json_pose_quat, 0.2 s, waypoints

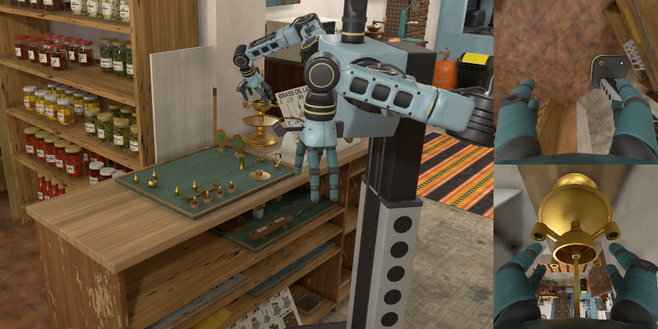R 162 -755 199, -38 -34 -86, 66 -75 1, 94, tips 19 -55 131, 19 55 131, -19 55 131, -19 -55 131. L 263 428 336, 0 0 -100, 0 -100 0, 112, tips 19 66 131, 19 -66 131, -19 -66 131, -19 66 131. Base. Camera 552 1350 751, -15 -92 -37, -99 16 1
{"right": {"position": [0.162, -0.755, 0.199], "rotation": [0.096, 0.904, 0.338, -0.245], "gripper": 0.094, "thumb": [0.019, -0.055, 0.131], "index": [0.019, 0.055, 0.131], "middle": [-0.019, 0.055, 0.131], "ring": [-0.019, -0.055, 0.131]}, "left": {"position": [0.263, 0.428, 0.336], "rotation": [0.001, -1.000, 0.000, 0.001], "gripper": 0.112, "thumb": [0.019, 0.066, 0.131], "index": [0.019, -0.066, 0.131], "middle": [-0.019, -0.066, 0.131], "ring": [-0.019, 0.066, 0.131]}, "base": [0.000, 0.000, 0.000]}

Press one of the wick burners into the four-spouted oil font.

{"right": {"position": [0.175, -0.743, 0.230], "rotation": [0.095, 0.904, 0.337, -0.246], "thumb": [0.019, -0.056, 0.131], "index": [0.019, 0.056, 0.131]}, "left": {"position": [0.263, 0.428, 0.335], "rotation": [0.000, -1.000, 0.000, 0.001]}}
